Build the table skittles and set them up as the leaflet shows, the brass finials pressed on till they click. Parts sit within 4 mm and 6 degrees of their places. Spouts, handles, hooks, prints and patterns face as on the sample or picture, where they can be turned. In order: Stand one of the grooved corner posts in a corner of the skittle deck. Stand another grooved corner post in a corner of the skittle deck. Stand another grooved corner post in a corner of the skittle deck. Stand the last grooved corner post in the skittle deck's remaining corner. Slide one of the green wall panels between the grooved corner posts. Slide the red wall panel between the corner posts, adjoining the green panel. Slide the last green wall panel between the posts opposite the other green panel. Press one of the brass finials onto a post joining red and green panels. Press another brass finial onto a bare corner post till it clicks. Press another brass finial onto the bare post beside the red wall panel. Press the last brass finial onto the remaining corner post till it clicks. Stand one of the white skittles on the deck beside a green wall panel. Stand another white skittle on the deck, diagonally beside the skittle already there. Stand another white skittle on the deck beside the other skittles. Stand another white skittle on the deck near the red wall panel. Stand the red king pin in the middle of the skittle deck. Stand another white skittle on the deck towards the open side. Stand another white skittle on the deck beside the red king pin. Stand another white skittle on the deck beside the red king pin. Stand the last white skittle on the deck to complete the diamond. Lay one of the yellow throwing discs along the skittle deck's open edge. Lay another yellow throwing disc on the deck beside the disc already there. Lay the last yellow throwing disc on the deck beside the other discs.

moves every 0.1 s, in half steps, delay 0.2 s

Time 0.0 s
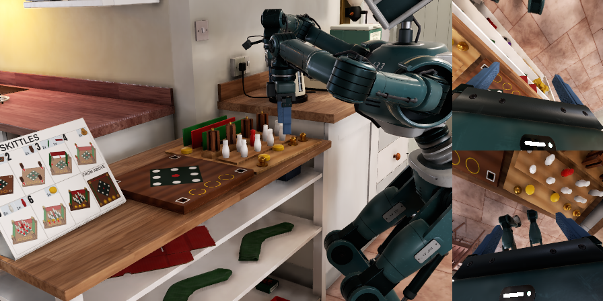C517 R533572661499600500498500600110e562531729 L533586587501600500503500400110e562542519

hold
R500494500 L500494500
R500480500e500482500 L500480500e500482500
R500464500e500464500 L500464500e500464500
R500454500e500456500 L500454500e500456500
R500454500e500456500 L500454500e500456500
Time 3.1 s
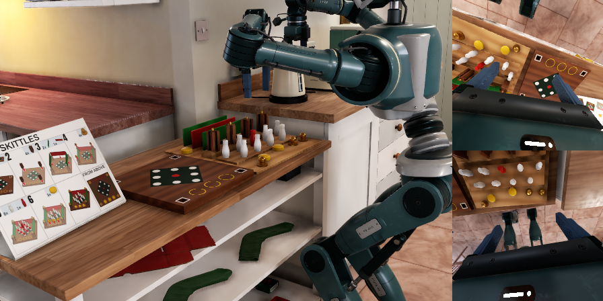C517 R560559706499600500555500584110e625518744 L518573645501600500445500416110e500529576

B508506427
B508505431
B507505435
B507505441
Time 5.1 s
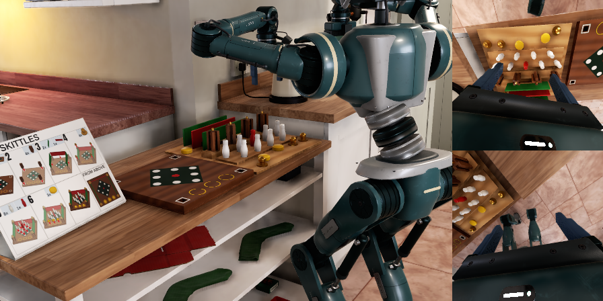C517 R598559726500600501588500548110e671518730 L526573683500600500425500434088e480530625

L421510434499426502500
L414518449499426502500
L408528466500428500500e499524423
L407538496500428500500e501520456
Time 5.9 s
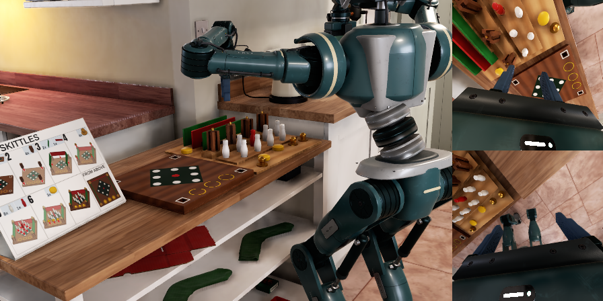C517 R598559726500600501588500548110e671518730 L491583670500600499520499402054e477539597

L465568551500438500500
L479554539502460501500
L490536524502486501500
L496516514502498501500
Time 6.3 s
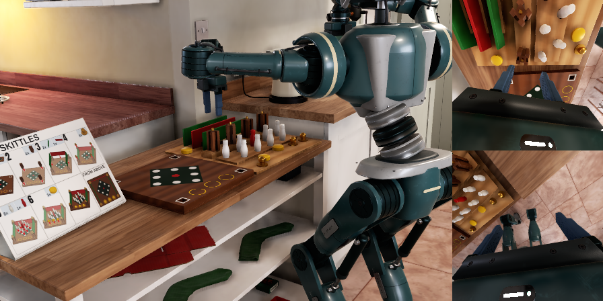C517 R598559726500600501588500548110e671518730 L481598680501600498565498424054e476541606

hold
hold
hold
L500500500
hold
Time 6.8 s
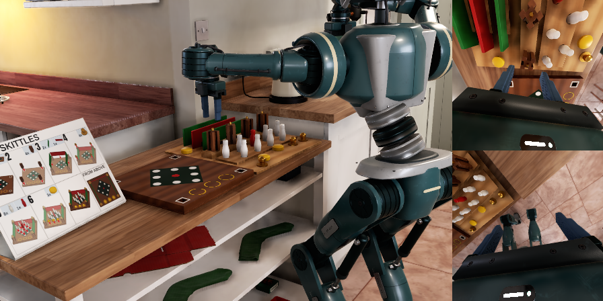C517 R598559726500600501588500547110e671518730 L480602683501600499567499426054e476542608

hold
L500520500500502500500
L500542500
L500556500500502500500
L500558500
L500556500500502500500
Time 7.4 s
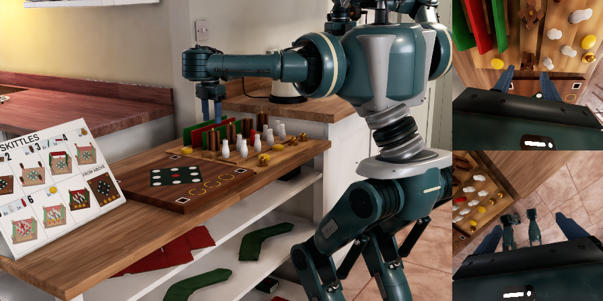C517 R598559726500600501588500547110e671518730 L480608683500600499566499425054e476545609

L500548500
L502534501
L499522502
L500512500
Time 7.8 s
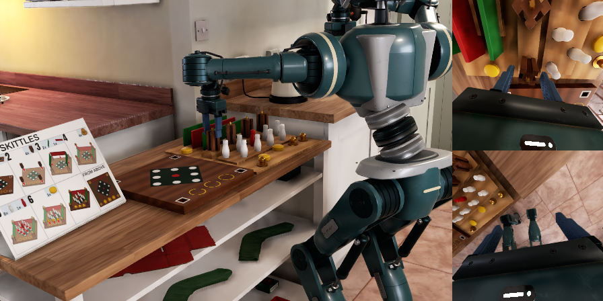C517 R598559726500600501588500548110e671518730 L480618683501600499565499424054e476548610

hold
hold
hold
L500498500500500500468
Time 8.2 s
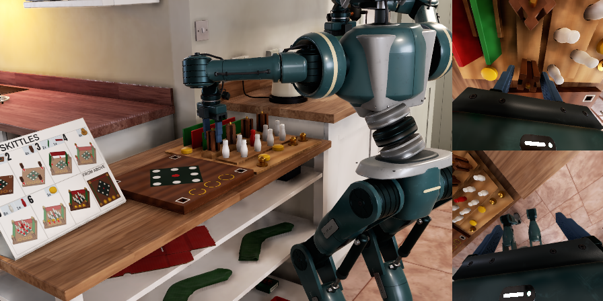C517 R598559726500600501588500548110e671518730 L481621683500600499565499424054e476549610

hold
hold
hold
hold
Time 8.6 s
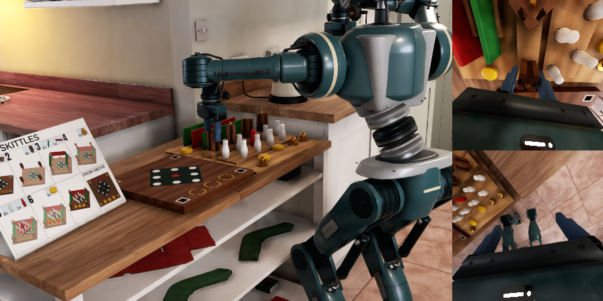C517 R598559726500600501588500548110e671518730 L481621683500600499565499424035e476549610

hold
L500496500
L500486500
L500470500
L500456500e501480494
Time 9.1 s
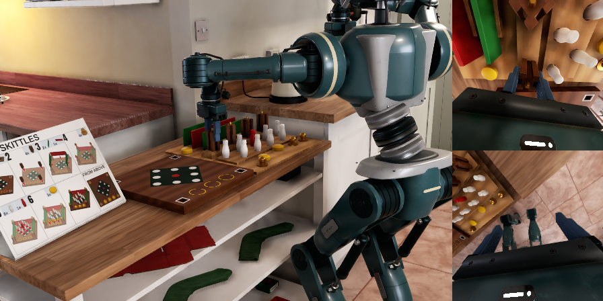C517 R598559726500600501588500548110e671518730 L480620683500600499565499424033e476548610

L497454498500498500500
L490464497500496500500
L471474490500492500500
L442478477500486500500
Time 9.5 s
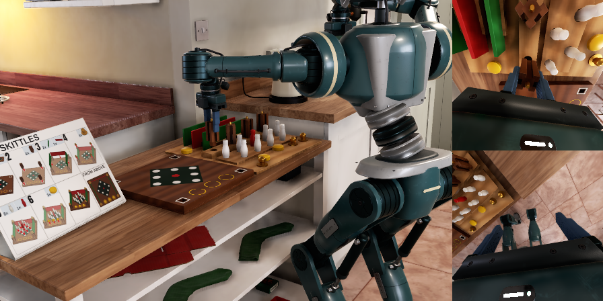C517 R598559726500600501588500548110e671517730 L480612682500600499566499425033e476545609

L419486468500482500500
L408496464500480500500
L408502464499480502500
L412506464499482502500
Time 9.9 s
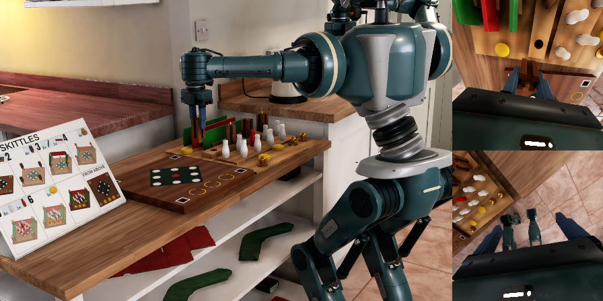C517 R598559726500600501588500548110e671517730 L466608677501600499574499433033e476545604

L430510472500486500500
L456518483
L481516493
L495508497
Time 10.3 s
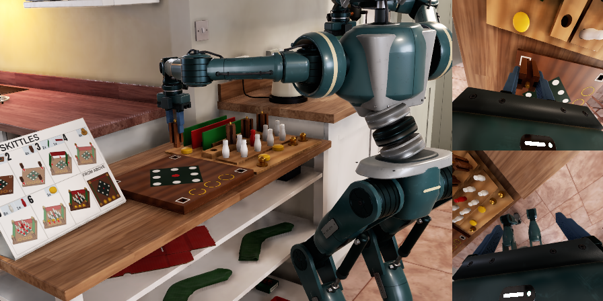C517 R598559726500600501588500548110e671517730 L448610670501600499581499442033e476546601

hold
hold
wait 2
L500516500
L501530498
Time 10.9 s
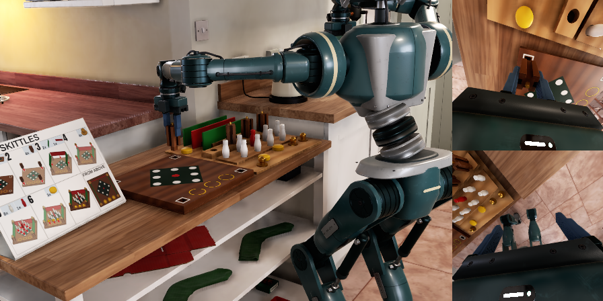C517 R598559726500600501588500547110e671517730 L448611669501600499581499442033e476547601

L501532498
L500524500
L500520500
L499516502
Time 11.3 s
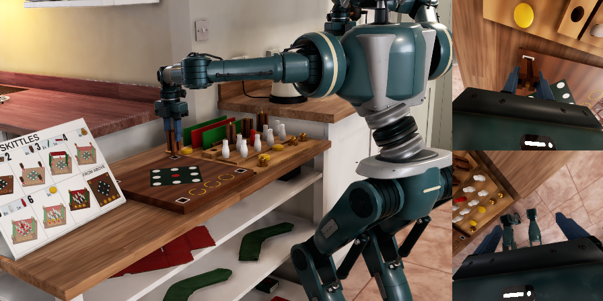C517 R598559726500600501588500548110e671517730 L448617669501600499581499442033e476548601

L500512500
hold
hold
L500506500
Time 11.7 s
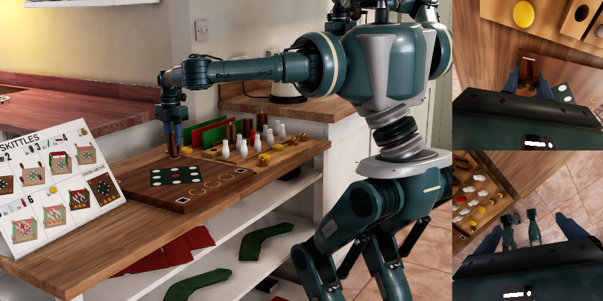C517 R598559726500600501588500548110e671517730 L448619669501600499581499442033e476549602

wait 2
L500516500e498498503
L500526500e500498504
L500530500
L500532500
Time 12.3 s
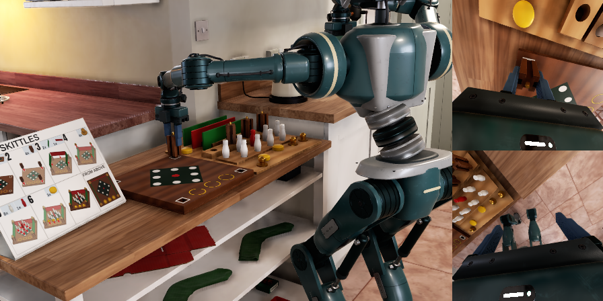C517 R598559726499600501588500547110e671518730 L448621669501600499581499442033e476548602

L500532500
L500534500500500500500
hold
hold
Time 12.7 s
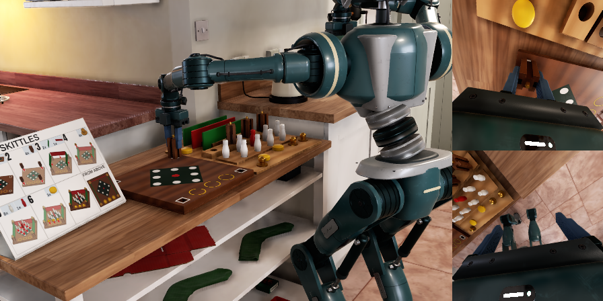C517 R598559725499600501588500548110e671518730 L448622669500600499581500442033e476549603

L500526500
L500516500
L500508500
L500502500
hold
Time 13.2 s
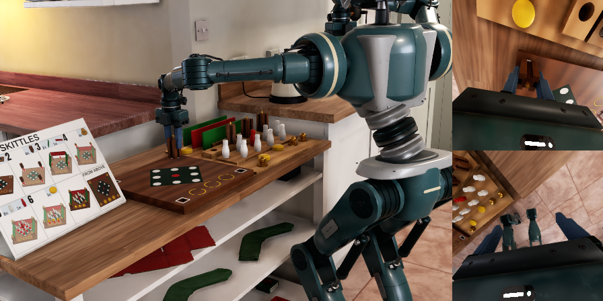C517 R598559726500600501588500547110e671518730 L448622669500600499581499442033e476549602

hold
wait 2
L500502500500500500521
hold
hold
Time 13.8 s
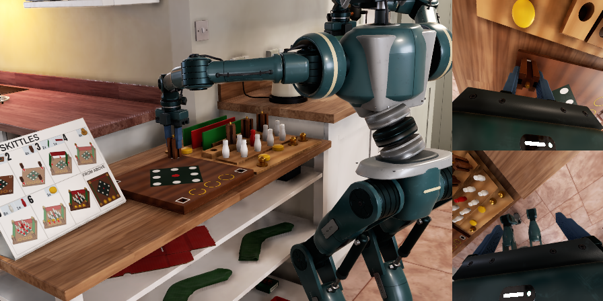C517 R598559726500600501588500547110e671518730 L448622669500600499581499442033e476549602

hold
hold
hold
L500492500
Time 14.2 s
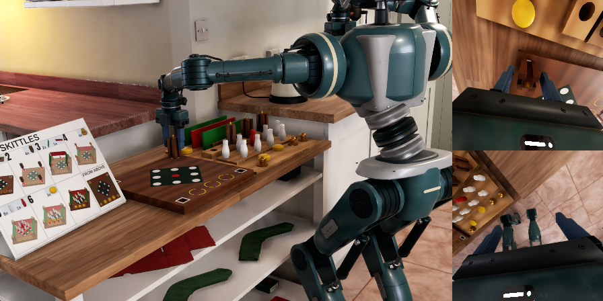C517 R598559726500600501588500548110e671518730 L448622669500600499581499442054e476549602

L500478500
L500456500
L500434500
L502434501499502502500
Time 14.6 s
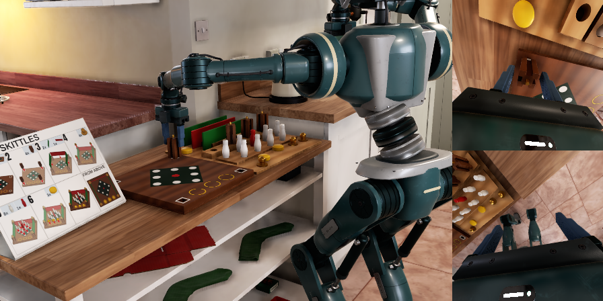C517 R598559726500600501588500548110e671518730 L448619669500600499581499442054e476548602

L505452503496508502500
L518466513496518502500
L540468526495526504500
L557472537491532507500
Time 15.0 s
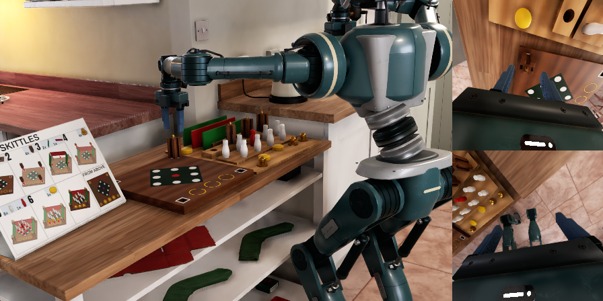C517 R598559726500600501588500548110e671518730 L449606670499600498579500438054e476545601

L565480543492534509500
L568490545493534508500e501486540
L568494545493534508500e503486546
L567498547495534509500e505486550
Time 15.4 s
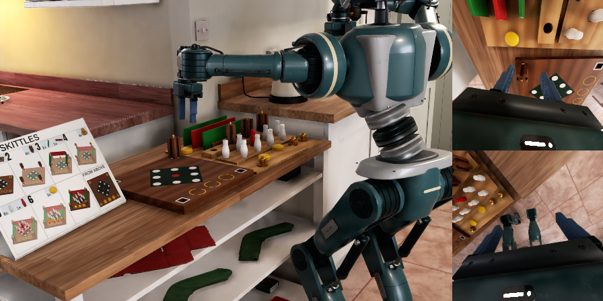C517 R598559726500600501588500548110e671518730 L463601679492599493559500419054e476542608

L567502547495534509500e507492551
L567500547497534510500e509492552
L567502547497534510500
L567504547497534510500
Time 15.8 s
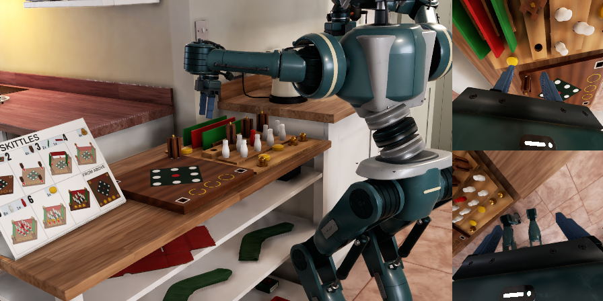C517 R598559726500600501588500547110e671518730 L478601690483598493536499407054e478540620

L567508547498532508500
L554512539500524507500
L536516526500514504500
L519514511
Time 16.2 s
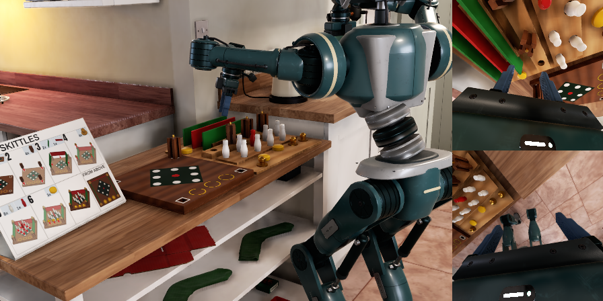C517 R598559726500600501588500548110e671518730 L492602700475597496513499401054e481539632

L507506504
hold
hold
hold
hold
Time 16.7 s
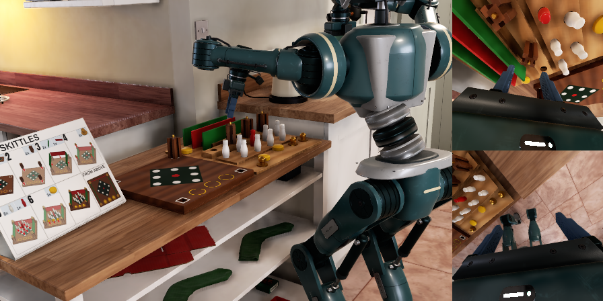C517 R598559726500600501588500548110e671518730 L494604702474597496511499401054e482540635

L500526500
L500552500
L500566500501500498500
L500562500
L501548498
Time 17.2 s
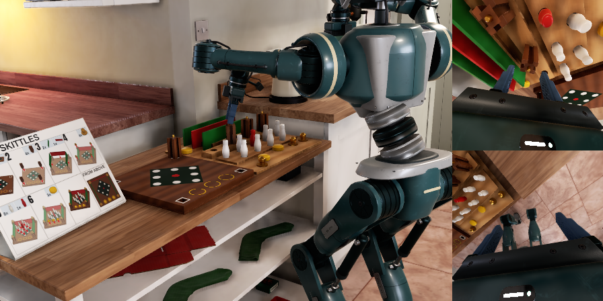C517 R598559726500600501588500548110e671518730 L494611702475597496511499401054e482542635

L502532501
L500516500
L500504500
hold
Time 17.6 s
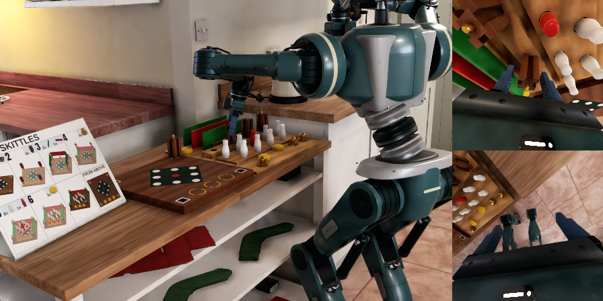C517 R598559726500600501588500547110e671518730 L495621702475597497511499401054e482548636

hold
hold
L500500500500500500468
hold
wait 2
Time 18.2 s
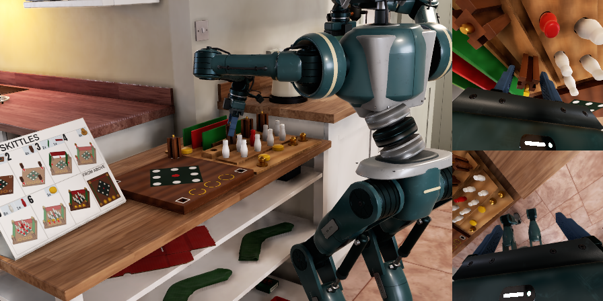C517 R598559726500600501588500548110e671518730 L495621702475597497511499401047e482548636

hold
hold
L500498500
L500490500
L500478500
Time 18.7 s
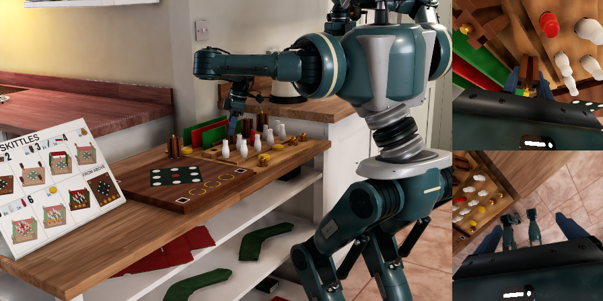C517 R598559726500600501588500548110e671518730 L495621702475597497511499401032e482548636

L500464500
L498454499
L492462493500498500500
L483474481499494502500
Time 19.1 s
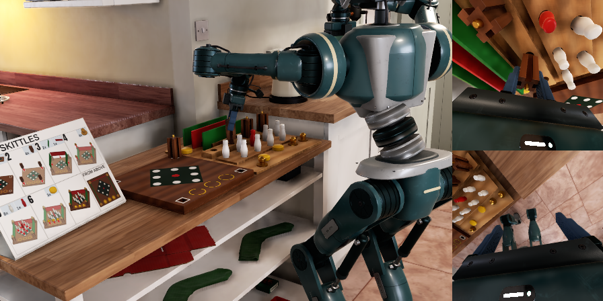C517 R598559726500600501588500548110e671518730 L495615702475597497511500401032e482546635

L465470465500488500500e487480460
L449462449500484500500
L437462437500482500500
L433468432500482500500
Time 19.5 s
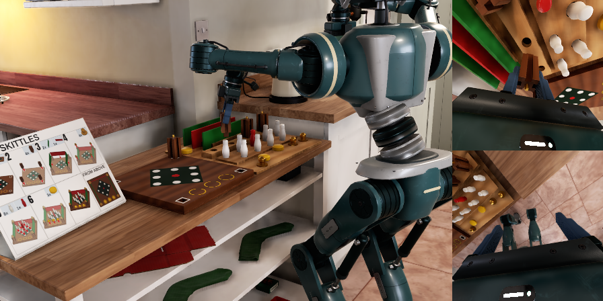C517 R598559726500600501588500548110e671518730 L487606694475597495519500402032e479541626

L430476430498480499500
L428482429499480502500
L426486428499480502500
L426490428500480500500
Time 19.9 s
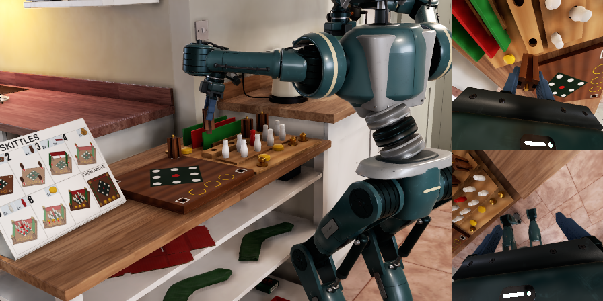C517 R598559726500600501588500548110e671518730 L474601681476597492532500405032e477541613

L427494426500480500500
L427498426499480502500
L426498428499482502500
L426500428500482500500
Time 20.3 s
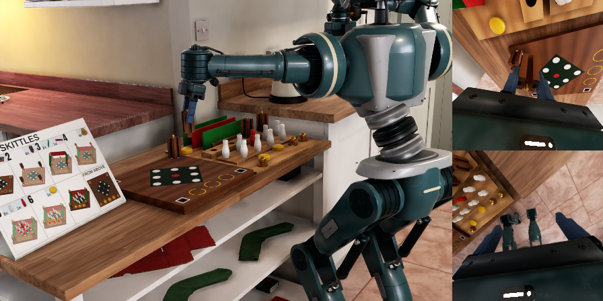C517 R598559726500600501588500548110e671518730 L456599662478597488548500412032e477543594

L427500426500480500500
L429500427500480500500
L428502429499480502500
L426504428499480502500
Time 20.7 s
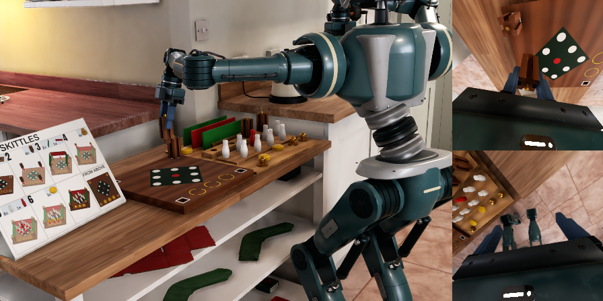C517 R598559726500600501588500548110e671518730 L442599648480597485558500419032e479545587

L426508428500480500500
L428512429500482500500
L430516430499482502500
L432522431499480502500
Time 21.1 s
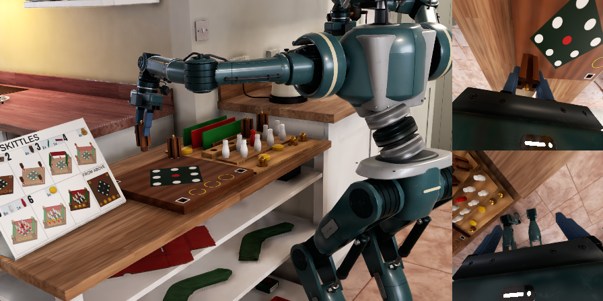C517 R598559726500600501588500548110e671518730 L426601632482597482570499429032e480546581

L436532436500482500500
Re500500500 L444538446500484500500e494498522
L461532463499490502500
L478522482
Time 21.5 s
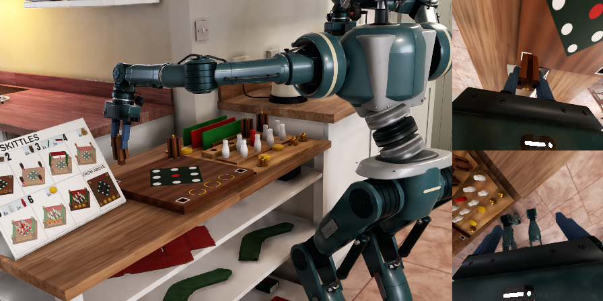C517 R598559726500600501588500548110e671518730 L412607616485597479580499440032e480547582

L491512492
hold
hold
hold
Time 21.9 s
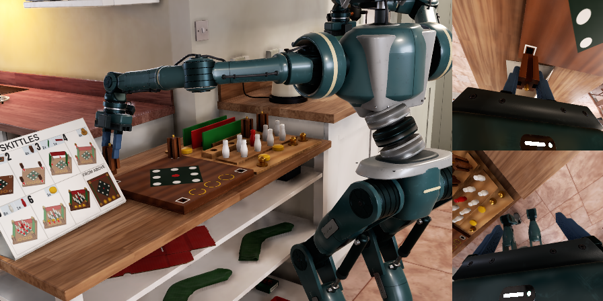C517 R598559726500600501588500547110e671518730 L407611612485596478581499442032e479547585

hold
L502516501
L502532501
L502532501
L500524500
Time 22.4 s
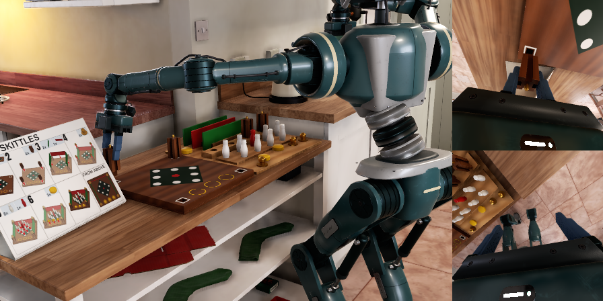C517 R598559726500600501588500548110e671518730 L407613612485596478581500442032e479547585

L500520500
L500518500
hold
L500508500501500498500
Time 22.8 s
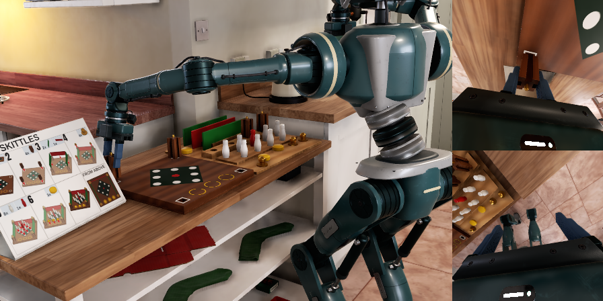C517 R598559726500600501588500548110e671518730 L407618612485596478581500442032e478548587

hold
hold
L500516500
L500526500
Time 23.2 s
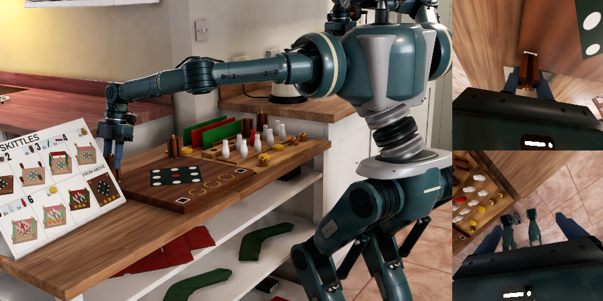C517 R598559726500600501588500548110e671518730 L407619612485597479581500442032e478549587

L500530500
L500532500
L500532500
L500532500
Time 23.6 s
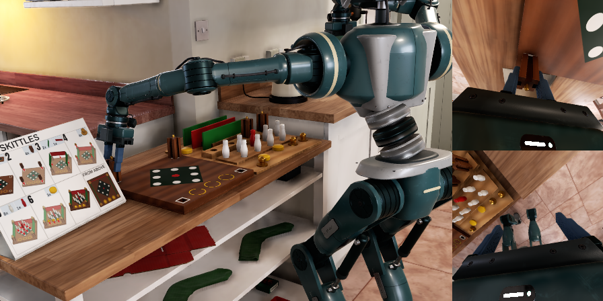C517 R598559726499600501588500548110e671518730 L407622612485596478581500442033e478549588

hold
hold
L500522500
L500514500
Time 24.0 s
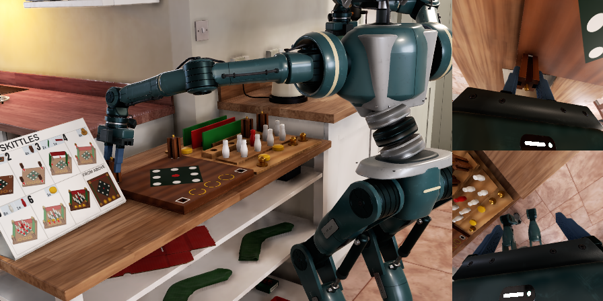C517 R598559726499600501588500548110e671518730 L407622612485597479581500442032e478549589

L500506500
L502502501
L502500501
hold
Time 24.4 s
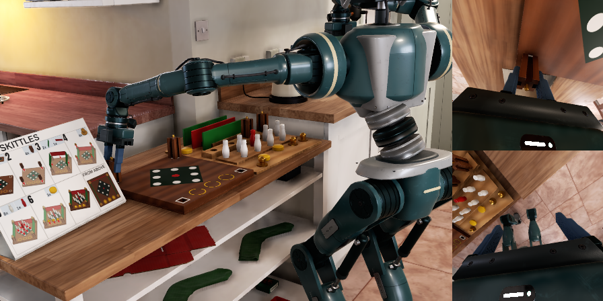C517 R598559726500600501588500547110e671518730 L407622612485597479581500442032e478549587

hold
L502500501500500500521
hold
hold
hold
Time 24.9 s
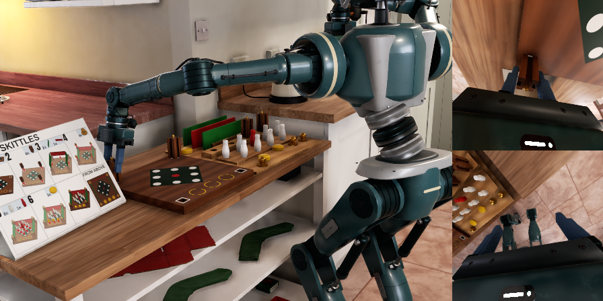C517 R598559726500600501588500547110e671518730 L408622613485597479581500442041e478549587

hold
hold
L500492500
L500478500
L498458499
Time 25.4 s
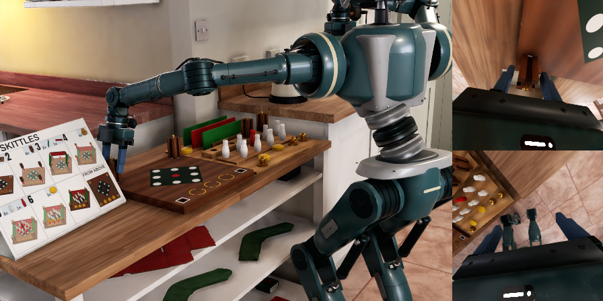C517 R598559726500600501588500548110e671518730 L408622612485597479581500442053e478549587

L498436499
L505436503
L515458514501500498500
L531474530
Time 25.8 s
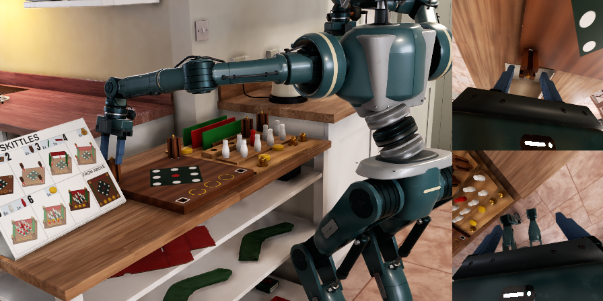C517 R598559726500600501588500548110e671518730 L407610612485597479581500442053e479547584

L547474549502502497500
L563474566505502496500
L573480574505502496500
L576486576504502498500
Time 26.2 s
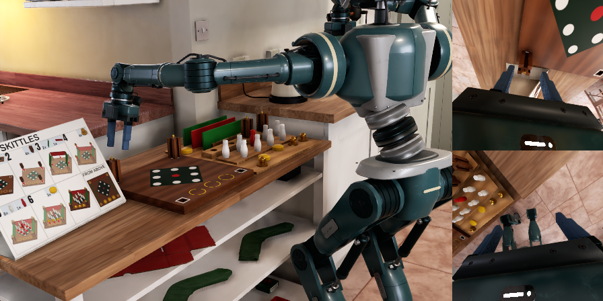C517 R598559726500600501588500547110e671518730 L414604619486597480581500441053e480547583

Re500500500 L577492578505502496500e496490514
L577494578505502496500
L577496578505502496500
L577500578503502495500
